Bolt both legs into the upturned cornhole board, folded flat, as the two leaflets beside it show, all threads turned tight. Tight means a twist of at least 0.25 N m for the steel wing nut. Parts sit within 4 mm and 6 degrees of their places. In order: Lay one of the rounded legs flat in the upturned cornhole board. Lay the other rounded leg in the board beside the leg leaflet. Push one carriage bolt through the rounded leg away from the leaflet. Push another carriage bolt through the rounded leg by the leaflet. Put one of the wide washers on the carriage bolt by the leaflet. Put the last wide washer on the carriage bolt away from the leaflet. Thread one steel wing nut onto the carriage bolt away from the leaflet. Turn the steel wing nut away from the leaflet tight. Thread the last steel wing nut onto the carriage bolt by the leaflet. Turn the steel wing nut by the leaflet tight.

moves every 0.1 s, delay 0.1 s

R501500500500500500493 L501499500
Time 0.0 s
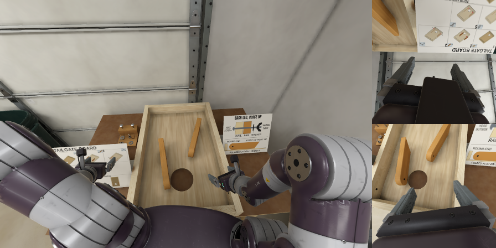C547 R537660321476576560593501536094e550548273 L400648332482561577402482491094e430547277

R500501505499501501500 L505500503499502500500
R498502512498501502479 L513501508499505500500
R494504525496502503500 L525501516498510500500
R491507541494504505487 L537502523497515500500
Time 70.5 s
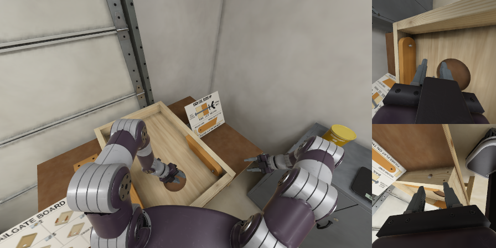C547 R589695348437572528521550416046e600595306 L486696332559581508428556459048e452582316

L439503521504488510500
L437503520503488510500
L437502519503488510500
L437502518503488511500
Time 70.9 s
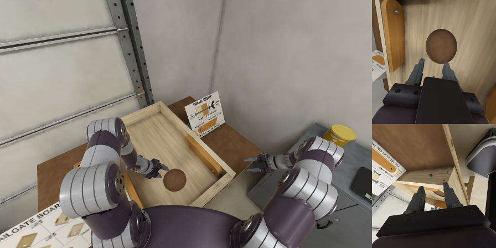C547 R589695348437572528521550416046e600595306 L459697341544587522429549449048e437580314

L435501517503488511500
L435501515502488512500
L435501514502488513500
L434500512502488513500
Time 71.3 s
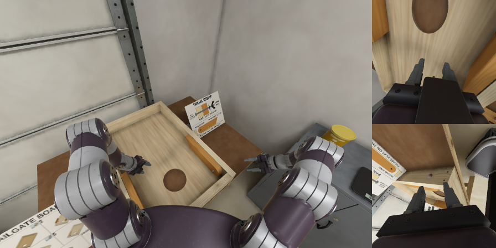C547 R589695348437572528521550416046e600595306 L431698349525592532432540438048e427579312

L433499510501488513500
L433499508501489513500
L433500505501490512500
L434503502501492512500
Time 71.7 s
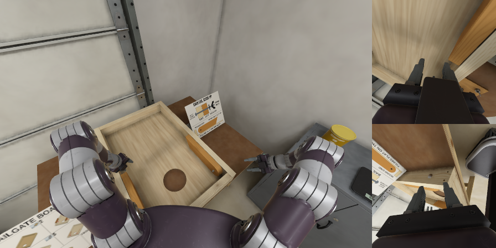C547 R589695348437572528521550416046e600595306 L402698352503593536437530428048e417581310

L434506500501493511500
L434508498501495511500
L435510496501496511500
L436512495500497511500
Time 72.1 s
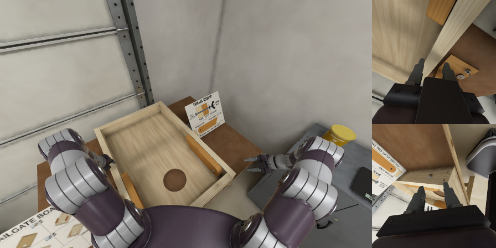C547 R589695348437572528521550416046e600595306 L373702352486592537439521424048e406589307

L437514494500498511500
L438517493499498512500
L439519491498499513500
L446518491498499512500
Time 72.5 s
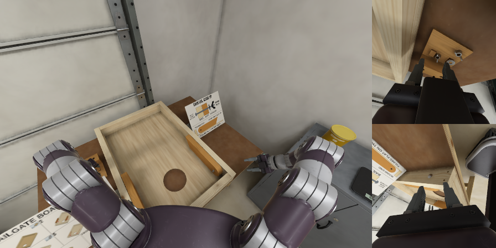C547 R589695348437572528521550416046e600595306 L347710349471589534438510422048e395602306

L455515492499500511500
L468510495499500508500
L481505497499500505500
L491502498
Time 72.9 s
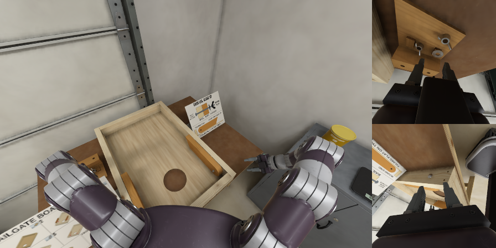C547 R589695348437572528521550416046e601595306 L332715347461586533437501422048e391611304

hold
hold
hold
hold
hold
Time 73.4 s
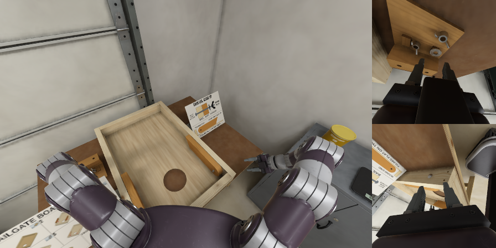C547 R589695348437572528521550416046e601595306 L331716347460586533437501422048e391612304

hold
L502499500
hold
hold
hold
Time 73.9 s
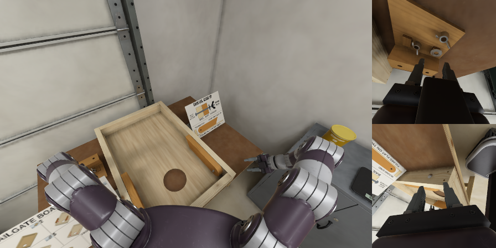C547 R589695348437572528521550416046e600595306 L332716347460586533437501422048e391612304

R496507503502498500488 L499502500
R490517507505495501462 L498507501500499501500
R481531513508491501500 L496513503
R476543518511488501494 L495516504
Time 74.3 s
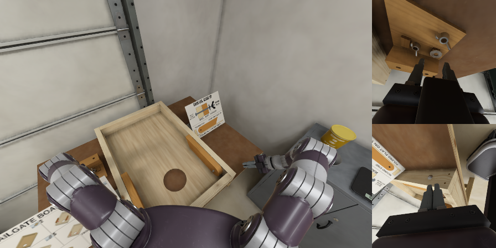C547 R585703352434570527527556422006e599604310 L330719348459586532438500421048e390616306

R472547520513487500500 L495515503500499500500
R472545519514487500500 L496510502
R479535513511490500500 L498506500
R486523508508495499500 L499503500500500501472
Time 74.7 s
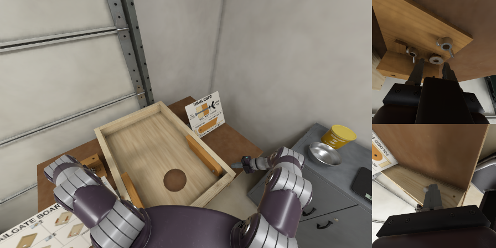C547 R573722360428565525540569439000e594627315 L329725349459586531439500421048e389621306

R494511503505498499500 L500501499
hold
hold
hold
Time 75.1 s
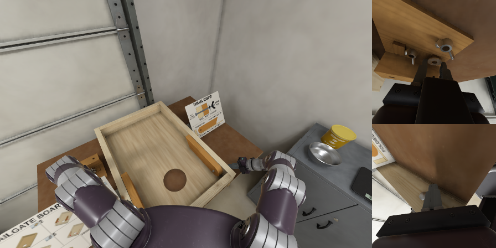C547 R572725361428564527542571443000e592630315 L329725349459586531439499421034e389622307

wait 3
L500498499
L501494499
L502489498
L502479498
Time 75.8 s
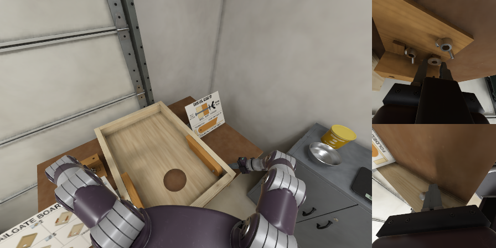C547 R572725361428564527542571443000e592630315 L329724349459585531439499421034e389620306

L505472497501500499500
L514468499502498497500
L525468502502495494500
L540471508504491489500
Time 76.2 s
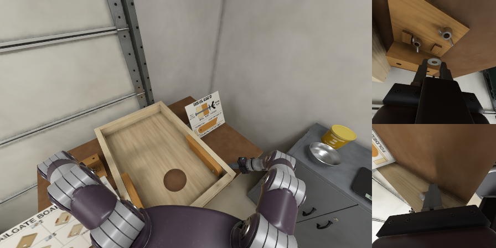C547 R572725361428564527542571443000e592630315 L331714349459586532440502420034e391611306

R500500500 L554474512506487486500
L561478510506486485500
L563481508506486484500
L564485505505486483500
